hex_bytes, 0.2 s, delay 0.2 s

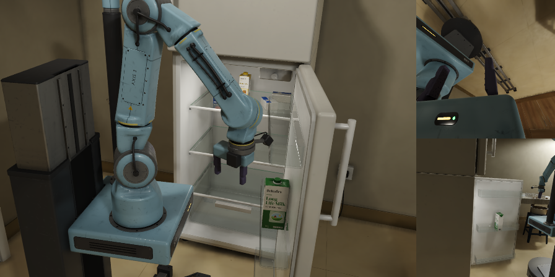R 100 493 895, 6 99 9, 77 1 -63, 72. Base. Camera 1401, 1 39 92, 100 -3 0

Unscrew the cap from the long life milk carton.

7E78018E7800800800000800800800
